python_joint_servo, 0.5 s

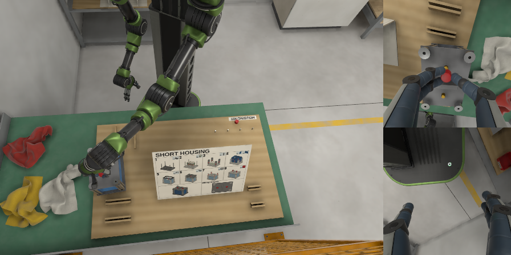R joints 1 -28 84 0 -95 0, 129 -222 548, 0 0 -100, 100 0 0, 126, tips 0 -75 146, 12 74 147, -12 74 147. L joints -8 57 56 29 -84 136, 782 75 1042, 0 0 -100, 57 -82 0, 11, tips 0 15 145, 12 -12 147, -12 -14 146. Torso joints 603. Base. Camera 882 459 2075, -40 -11 -91, -39 92 7
right.servo_j([0.009, -0.490, 1.460, -0.006, -1.665, -0.008])
right.gripper.move(0.126)
right.move_thumb(0.000, -0.075, 0.146)
right.move_index(0.012, 0.074, 0.147)
right.move_middle(-0.012, 0.074, 0.147)
left.servo_j([-0.131, 0.990, 0.971, 0.501, -1.459, 2.380])
left.gripper.move(0.011)
left.move_thumb(0.000, 0.015, 0.145)
left.move_index(0.012, -0.012, 0.147)
left.move_middle(-0.012, -0.014, 0.146)
torso.move(0.603)
base.move(0.000, 0.000, 0.000)

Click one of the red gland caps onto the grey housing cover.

left.servo_j([-0.141, 0.960, 0.954, 0.472, -1.414, 2.354])
left.gripper.move(0.000)
left.move_thumb(0.000, -0.008, 0.133)
left.move_index(0.012, 0.008, 0.138)
left.move_middle(-0.012, 0.005, 0.137)
